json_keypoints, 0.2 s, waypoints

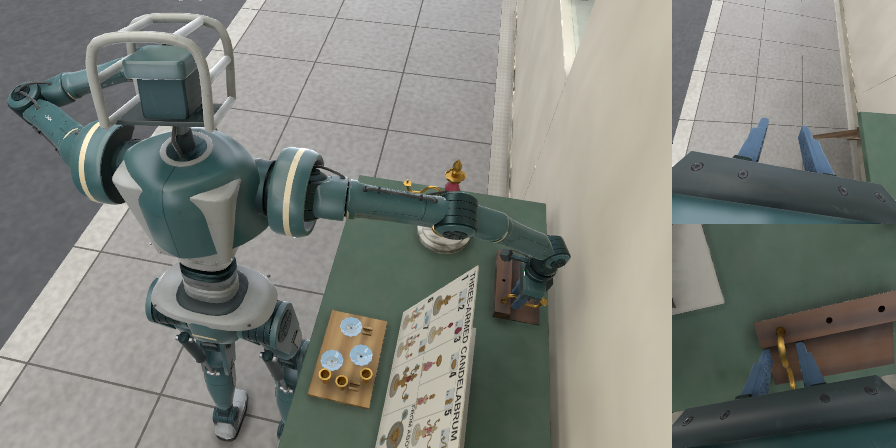R 181 -738 56, 0 16 -99, 100 1 0, 34. L 441 218 367, 58 -9 -81, -15 -99 0, 43. Base. Camera -676 -479 1254, 63 16 -76, 23 -97 -2
{"right": {"points": [181.3, -757.8, 174.5, 154.5, -738.2, 56.1, 208.2, -737.9, 56.1]}, "left": {"points": [371.5, 228.1, 463.8, 436.8, 186.5, 366.9, 446.1, 248.6, 366.8]}, "base": [0.0, 0.0, 0.000]}

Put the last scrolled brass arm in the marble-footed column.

{"right": {"points": [181.1, -757.7, 174.5, 171.3, -738.1, 56.1, 191.3, -738.0, 56.1]}, "left": {"points": [371.3, 228.3, 464.1, 436.8, 186.6, 367.3, 446.0, 248.7, 367.2]}, "base": [0.2, 0.0, 0.000]}
